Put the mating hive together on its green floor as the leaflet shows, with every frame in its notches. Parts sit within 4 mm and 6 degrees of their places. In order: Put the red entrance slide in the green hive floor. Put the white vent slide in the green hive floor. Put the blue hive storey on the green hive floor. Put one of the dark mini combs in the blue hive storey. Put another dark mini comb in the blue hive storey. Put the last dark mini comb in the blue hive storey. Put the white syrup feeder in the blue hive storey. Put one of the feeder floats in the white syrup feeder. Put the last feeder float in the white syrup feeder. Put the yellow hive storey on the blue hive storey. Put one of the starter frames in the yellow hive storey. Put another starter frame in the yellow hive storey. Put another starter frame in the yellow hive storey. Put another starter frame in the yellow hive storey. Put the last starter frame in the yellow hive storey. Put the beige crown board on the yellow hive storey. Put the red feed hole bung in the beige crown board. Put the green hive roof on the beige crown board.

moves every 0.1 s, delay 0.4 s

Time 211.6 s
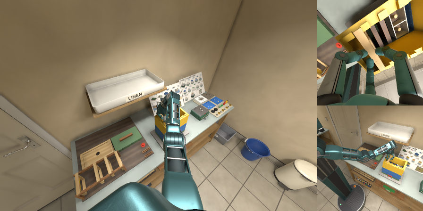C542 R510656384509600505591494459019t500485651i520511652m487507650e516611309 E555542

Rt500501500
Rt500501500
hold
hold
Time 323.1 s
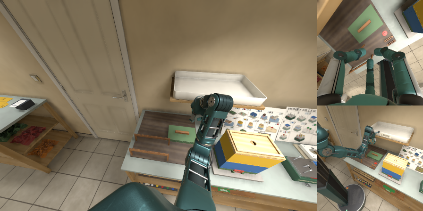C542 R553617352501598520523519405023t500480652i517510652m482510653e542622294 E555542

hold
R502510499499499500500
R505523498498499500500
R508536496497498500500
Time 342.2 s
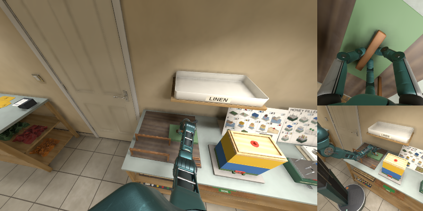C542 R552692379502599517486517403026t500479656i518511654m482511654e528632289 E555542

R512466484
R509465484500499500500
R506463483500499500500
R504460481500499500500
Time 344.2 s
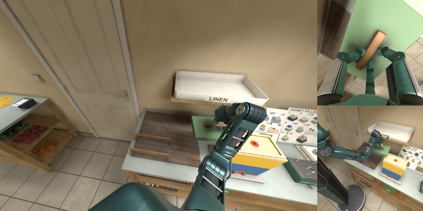C542 R583620340501598518493518402025t500479656i518511654m482511654e555622285 E555542

R544498484499502500500
R544499485499502499500
R545501485499503499500
R544502485499503500500
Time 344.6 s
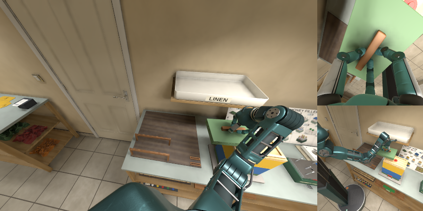C542 R604619333501598518492518402025t500479656i518511654m482511654e566616280 E555542

R539502486500503500500
R532502489500503499500
R520505493
R509508497
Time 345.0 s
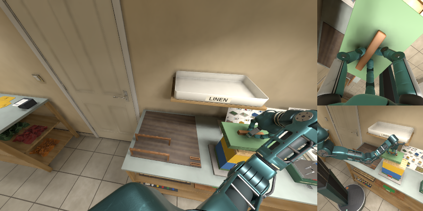C542 R623619327501599516488516402025t500479656i518511654m482511654e575608275 E555542

R502506499
hold
hold
hold
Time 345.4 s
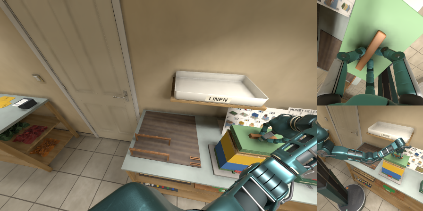C542 R635621323502599515485515402025t500479656i518511654m482511654e581601271 E555542

hold
R500502502499501500500
R501505504499501501500
hold
R500500501
hold
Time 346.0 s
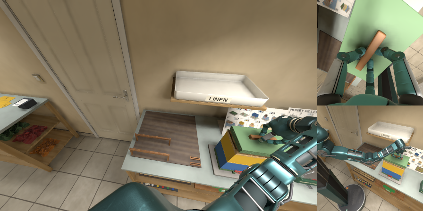C542 R635623323502599515485516402025t500479656i518511654m482511654e581602271 E555542

hold
hold
hold
R500500500
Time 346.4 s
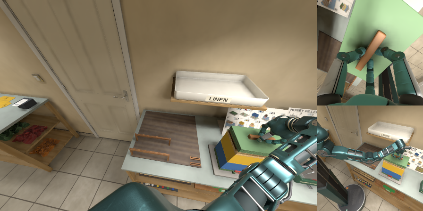C542 R636624324501599514484514402025t500479656i518511654m482511654e581601271 E555542

R500501500500500499500
R500504500
R499506500
R499507499
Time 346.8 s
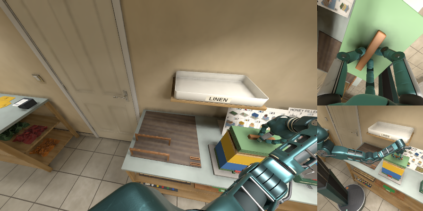C542 R636624324501599514484514402025t500479656i518511654m482511654e581601271 E555542

R500506500
R500504500
hold
hold
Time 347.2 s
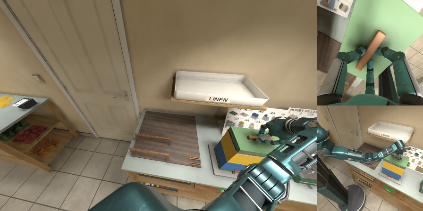C542 R636626324502599514484514402025t500479656i518511654m482511654e580603271 E555542

hold
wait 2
R499498499
hold
hold
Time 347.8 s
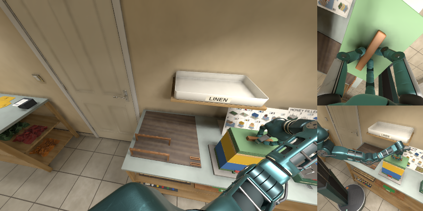C542 R636628324502599514484515402025t500479656i518511654m482511653e580604271 E555542

hold
R500500499t500507498i497498499m503498499
Rt500501500i499500500m501500500
Rt500499500i501501500m499501500
Rt500499500i502501500m498501500
Rt500499499i502501500m498501500
Rt500498499i503502500m497502500
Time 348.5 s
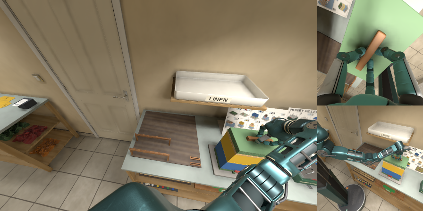C542 R636628324502599514485515402025t500479656i518511654m482511654e580604271 E555542

Rt500492497i506504499m494504499
Rt500492497i507504499m493504499
Rt500496497i504502499m495503499
Rt500501499i500500499m499500500
R500499500m502499500
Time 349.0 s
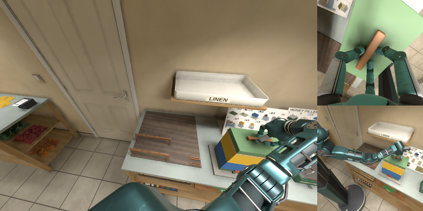C542 R636628324502599514484515402032t500475656i521512654m479512654e580604271 E555542

R500491500t500502500
R499482500
R497478498
R494478496
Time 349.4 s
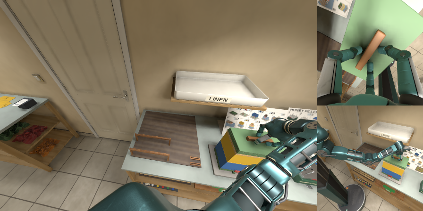C542 R636628324502599514484515402043t500470653i525515652m474515653e580604271 E555542

R490479493
R485479490
R481476486
R478474485
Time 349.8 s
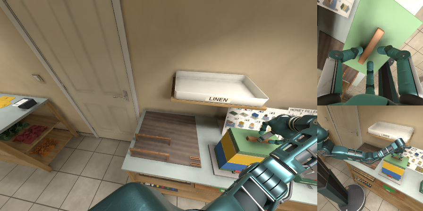C542 R635621323502599514485515402040t500471653i525514652m476514653e581601272 E555542

R481478487
R487485491
R494492496
R498497499
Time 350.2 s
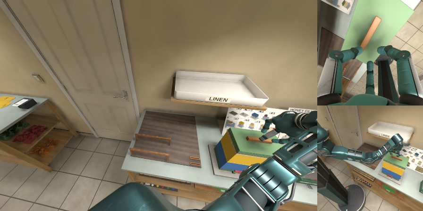C542 R628611318503599515484515402040t500471653i525514652m476514653e581602271 E555542

R500500500
hold
hold
hold
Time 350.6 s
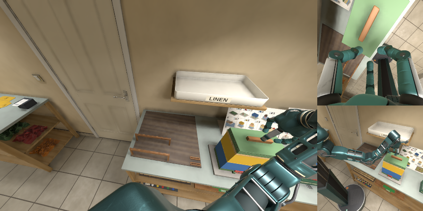C542 R624605315503599515484515402040t500471653i525514652m476514653e582602270 E555542

hold
hold
hold
hold
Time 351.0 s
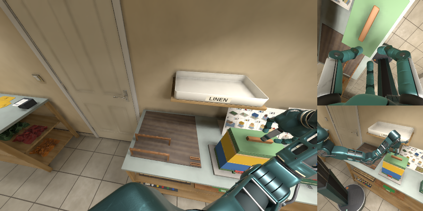C542 R624606315502599514484515402040t500471653i525514652m476514653e582601270 E555542

hold
hold
hold
hold
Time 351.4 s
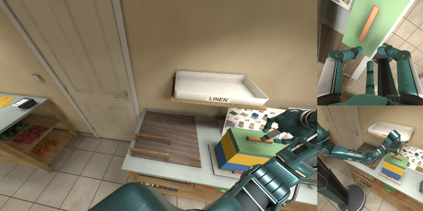C542 R624606315502599514484515402040t500471653i525514652m476514653e581601270 E555542

done
